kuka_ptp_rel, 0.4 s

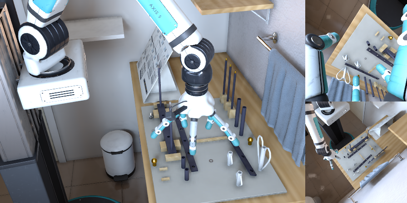R joints 38 27 113 0 40 -104, 444 -298 1028, -1 0 -100, 41 91 0, 106, tips 0 -66 147, 113 -37 129, 34 47 147, -34 47 147, -113 -37 129. Torso joints 801. Camera 199 -989 1635, 15 82 -55, 97 -22 -6

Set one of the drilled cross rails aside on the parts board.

PTP_REL {A1 -4.50, A2 5.81, A3 -2.11, A4 -0.24, A5 -3.65, A6 12.45}
GRIP(75.0)
SET_thumb({thumb_x 0.0, thumb_y 10.8, thumb_z 0.0})
SET_middle({middle_x -7.8, middle_y -11.3, middle_z -5.0})
SET_ring({ring_x 7.8, ring_y -11.3, ring_z -5.0})
